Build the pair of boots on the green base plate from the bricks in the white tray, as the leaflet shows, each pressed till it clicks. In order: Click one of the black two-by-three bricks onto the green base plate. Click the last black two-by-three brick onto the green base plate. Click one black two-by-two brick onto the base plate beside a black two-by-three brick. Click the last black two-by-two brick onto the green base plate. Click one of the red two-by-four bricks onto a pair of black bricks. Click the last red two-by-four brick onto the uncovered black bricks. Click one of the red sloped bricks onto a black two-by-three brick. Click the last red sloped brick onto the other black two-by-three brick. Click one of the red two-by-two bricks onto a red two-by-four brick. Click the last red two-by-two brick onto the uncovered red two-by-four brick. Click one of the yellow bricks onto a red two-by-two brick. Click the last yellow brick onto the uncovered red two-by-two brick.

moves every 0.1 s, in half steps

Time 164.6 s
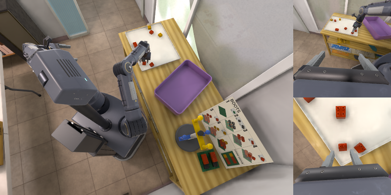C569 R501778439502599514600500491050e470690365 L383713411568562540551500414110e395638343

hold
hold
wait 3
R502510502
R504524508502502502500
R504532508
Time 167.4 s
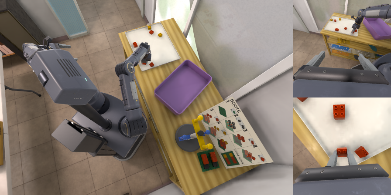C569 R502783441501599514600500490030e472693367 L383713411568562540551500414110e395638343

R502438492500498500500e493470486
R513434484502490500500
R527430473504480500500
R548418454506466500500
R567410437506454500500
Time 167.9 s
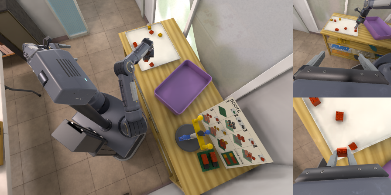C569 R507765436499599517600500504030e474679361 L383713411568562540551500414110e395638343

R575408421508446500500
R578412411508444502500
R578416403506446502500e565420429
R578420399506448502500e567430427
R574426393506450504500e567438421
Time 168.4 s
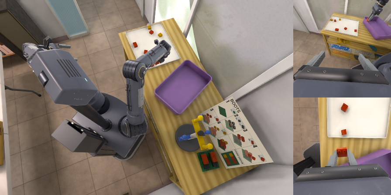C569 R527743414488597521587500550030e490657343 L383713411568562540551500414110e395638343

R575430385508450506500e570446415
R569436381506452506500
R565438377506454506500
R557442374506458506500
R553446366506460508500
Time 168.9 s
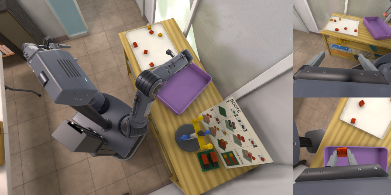C569 R544727383475595520559499580030e506645320 L383713411568562540551500414110e395638343

R546450362504464508500
R538456359502470508500
R530460355502476508500
R526464351502482508500
R518470353502490506500
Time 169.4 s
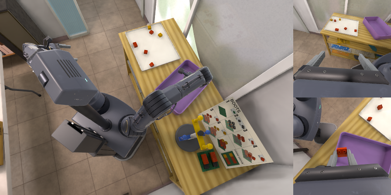C569 R553716347464592516538499593030e513641295 L383713411568562540551500414110e395638343

R516472349500496504500
R510478350498504502500
R508482350498510500500
R508486352498516498500
R508488348496522498500e474550363
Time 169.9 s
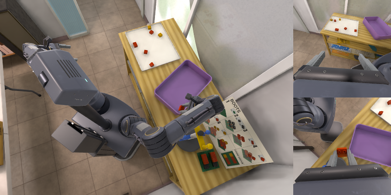C569 R556711309463591518541498591030e511647258 L383713411568562540551500414110e395638343

R508492348494528496500e460548388
R510496348494532494500e449540414
R514502348492536494500e446532438
R520508349492538494500e454524456
R530518353490540494500e467516473
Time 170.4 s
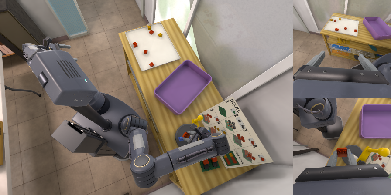C569 R559711270473593524565499576030e499657236 L383712410568562540551500414110e395638343

R540528359490542494500e485512481
R553542368488542494500e509516484
R569554379488542492500e531524481
R586570397488538494500e555538474
R597580418488534494500e573552469
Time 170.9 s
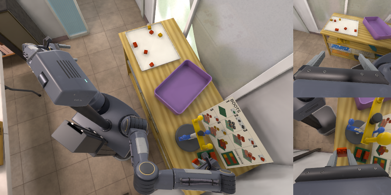C569 R573723238486596524587500549030e503663230 L383712410568562540551500414110e395638343

R606590442490528496500
R612596460490524496500
R613598479490520496500
R615598489490520496500
R612598499492518496500
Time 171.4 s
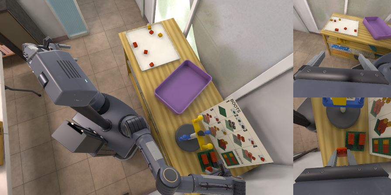C569 R601749228492598520595501531030e528683225 L383712410568562540551500414110e395638343

R608594508492516496500
R596586512492516496500
R580570513492514496500
R560552510494512496500
R542532508494508496500
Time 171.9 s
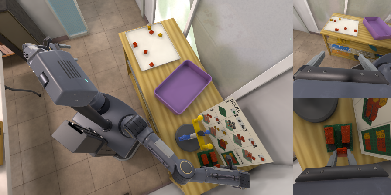C569 R622771230496599516598501521030e548703232 L383712410568562540551500414110e395638343

R522516505
hold
hold
hold
hold
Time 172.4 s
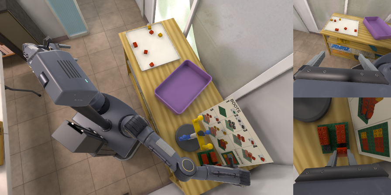C569 R625773231497599514598500519030e550705234 L383712410568562540551500414110e395638343

hold
R498496502
hold
R498496502
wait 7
R496498502
hold
hold
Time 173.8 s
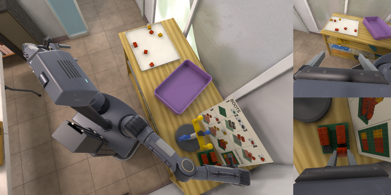C569 R625773231497599514598500519030e549704233 L383712410568562540551500414110e395638343

hold
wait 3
R500510506
R500522512500498500500
R497526514
R498520510
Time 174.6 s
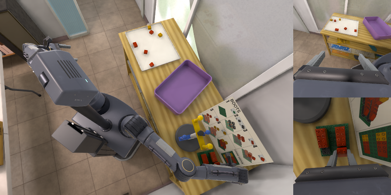C569 R625777233497599514598500520030e550706233 L383712410568562540551500414110e395638343

R498516506
R498514504
R498508502
R498504500
hold
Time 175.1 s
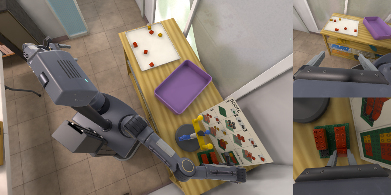C569 R625780234497599514598500520030e550707233 L383712410568562540551500414110e395638343

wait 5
R498498502500498500500
hold
hold
R498500502
R498502502
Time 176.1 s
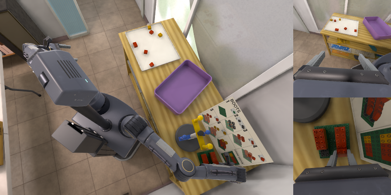C569 R625780234497599514598500520030e550707233 L383712410568562540551500414110e395638343

R498502502
R498502500
R498504500
hold
hold
R500506500498500498500
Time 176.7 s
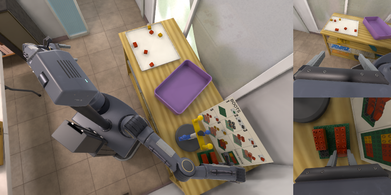C569 R625781234497599514598500520030e550708233 L383712410568562540551500414110e395638343

R500508500
R498514500
R498518500
R498520500
R498522500
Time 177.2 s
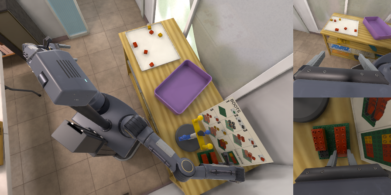C569 R625782234498599514598499520030e550708233 L383713410568562540551500414110e395638343

hold
hold
R498512500
R498502500500500500514
hold
R498500500
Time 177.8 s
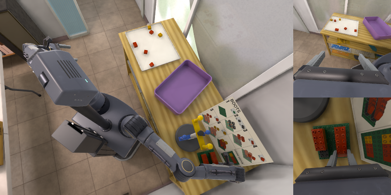C569 R625782234498599514598500520031e550708233 L383712410568562540551500414110e395638343

hold
hold
hold
R500476500
R500456500
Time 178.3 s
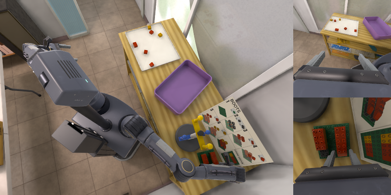C569 R625779234498599514598500520044e550707233 L383712410568562540551500414110e395638343

R498438498
R492438496500498500500
R476434493502492500500
R452436492504484502497
R416430487504474502500
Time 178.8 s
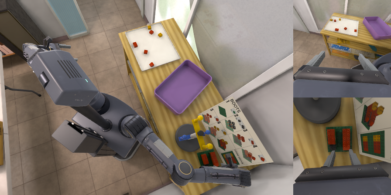C569 R618763232496599515596500528044e545698231 L383712410568562540551500414110e395638343

R390430486506468502500
R371428485506464504500
R366434489506462504497
R362438492506462504500
R360442500506462504500
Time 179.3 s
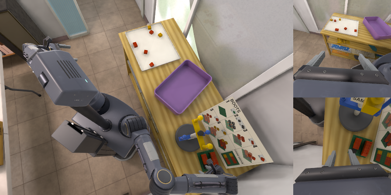C569 R585746229489598516582500557040e518677224 L383712410568562540551500414110e395638343

R363442514504460504500
R371438529502460502500e391436524
R386434553502458502500e399444532
R403430578500458500500e411454534
R436432601498464498500e441466532
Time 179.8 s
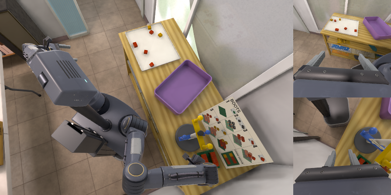C569 R557730242484598512557500582040e491661230 L383712410568562540551500414110e395638342

R461434619496468496500e467476525
R487442632498470494500
R500450636498474494500
R512458641498476494500
R516464645498478494500e556474540
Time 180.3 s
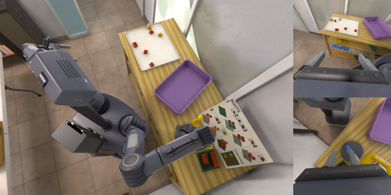C569 R555717275487599504535501594040e491654238 L383712410568562540551500414110e395638343

R520474647500480494500e564472549
R520482645500480494500
R518492647500480494500
R514502649500480494500
R512512647502480494500
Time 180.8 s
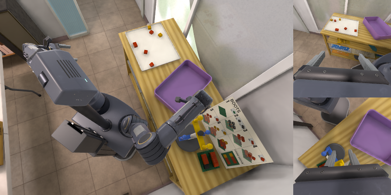C569 R559715312491600500518501598040e506646257 L383712411568562540551500414110e395638343

R508518646502480494500
R502526648502480494500
R498534646502480496500
R492540642502480496500
R488544640502480496500
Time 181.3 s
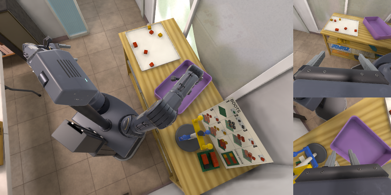C569 R559724348494600499501501600040e516642287 L383713411568562540551500414110e395638343

R482548637504480498500
R479552635504480498500
R473554631502482498500
R467556629502480496500
R461558627504480496500e494542610
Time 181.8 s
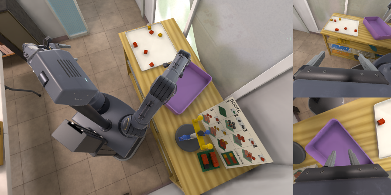C569 R552739382495600498483501599040e520648317 L383713411568562540551500414110e395638343

R455560626504480496500
R449560622504480498500
R445564620504480498500
R441568618504480496500
R439568612504480496500
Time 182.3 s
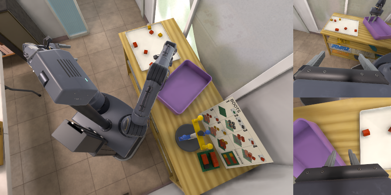C569 R538756412497600498466501594040e517663344 L383713411568562540551500414110e395638343

R434572607504480496500
R434572601504480496500
R438566590504480496500
R447556574504484496500
R460542554504488498500
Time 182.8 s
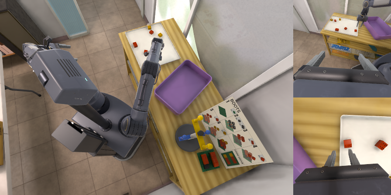C569 R523774435499600499452500588040e509685363 L383713411568562540551500414110e395638343

R472528537502492498500
R485514519
hold
hold
hold
hold
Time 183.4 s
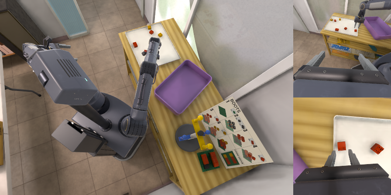C569 R520777439500600500449500586040e507692366 L383713411568562540551500414110e395638343

hold
R502498496
R504498494
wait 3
R500498498
hold
hold
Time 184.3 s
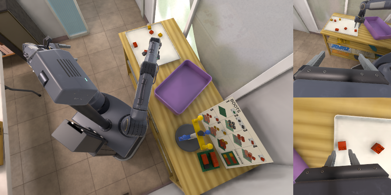C569 R521776439500600500450500586040e507691366 L383713411568562540551500414110e395638343

R496512498502498500500
R494524496502496500500
R492532496
R496530496
R498526496
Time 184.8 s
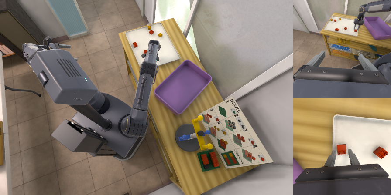C569 R519783438500600500448500585040e506693367 L383713411568562540551500414110e395638343

R498522496
hold
hold
R502498498
R502498498500500500460
hold
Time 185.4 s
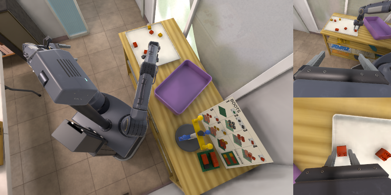C569 R519785438500600500448500585040e507695367 L383713411568562540551500414110e395638343

hold
hold
hold
hold
hold
hold
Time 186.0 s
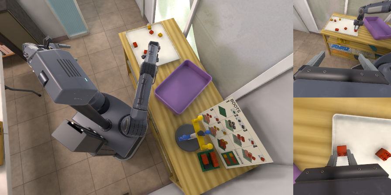C569 R519785438500600500448500585030e507695367 L383713411568562540551500414110e395638343

R500478498
R502456498
R502438498
R504436494500498500500
R511430480500494502500
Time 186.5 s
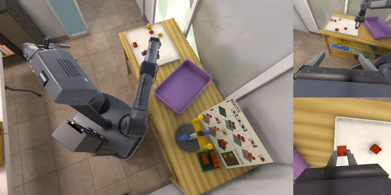C569 R520773438500600500447500585030e506689365 L383713411568562540551500414110e395638343

R520428463500488502500
R531418437500480502500
R539414418498476502500
R544418404498474502500
R544424396498474500500
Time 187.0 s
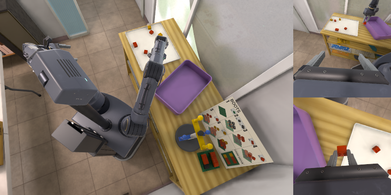C569 R529753420499600500432499573030e512668350 L383713411568562540551500414110e395638343

R545428388498474500500
R545434386498474502500
R545440382498476502500
R543444380498476500500
R539450379498478500500
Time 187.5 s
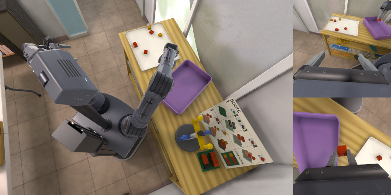C569 R539737390498600499418499557030e518651324 L383713411568562540551500414110e395638343

R537454377498478500500
R535456373498478500500
R533458371498480500500
R529460373498482500500
R527462371498482500500
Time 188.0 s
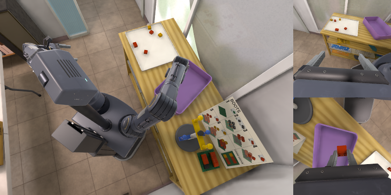C569 R548726358499600499409499541030e518643295 L383713411568562540551500414110e395638343

R523466371498484500500
R521470371500484500500
R519472369500486500500
R519472369500486500500
R519474367500486498500
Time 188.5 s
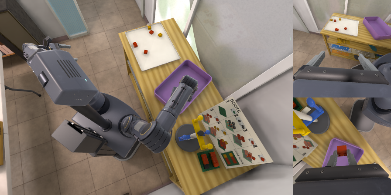C569 R553719325499600499404499528030e510643266 L383713411568562540551500414110e395638343

R517476365500488500500
R517478367500490500500
R517482369500490500500e451530422
R519484369502490498500
R519486369502492498500
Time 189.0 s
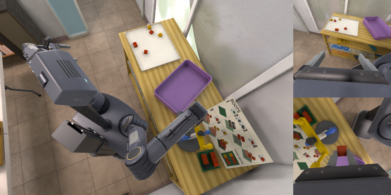C569 R557714291500600502402500518030e497651244 L383712410568562540551500414110e395638343

R523490367502494500500
R525496367502494500500
R531502367502492500500
R533506367502492498500e489524472
R541514374500492498500e507522474
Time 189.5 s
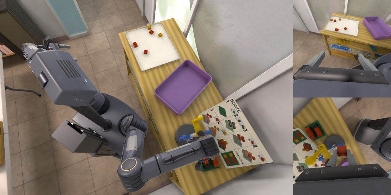C569 R564715257500600505401499512030e489657235 L383712410568562540551500414110e395638343

R547526382500492498500e523522475
R560544392500490500500e545524476
R572562407500488498500e561534472
R581578431498486498500e575544471
R586590455496486498500e583554471
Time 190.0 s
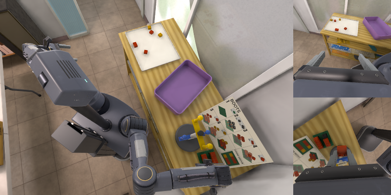C569 R580730234499600506400499501030e501666227 L383712410568562540551500414110e395638343

R587600479496484498500
R584602497496484498500
R582604507494484498500
R580602513494484496500
R571598517496484496500
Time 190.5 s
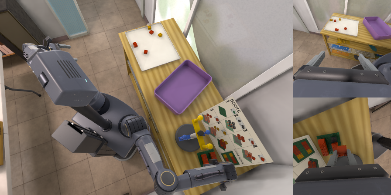C569 R600758234498600503401499486030e523684222 L383712410568562540551500414110e395638343

R559586518496488496500
R545566518496490498500
R533544513496494498500
R518520507498496498500
hold
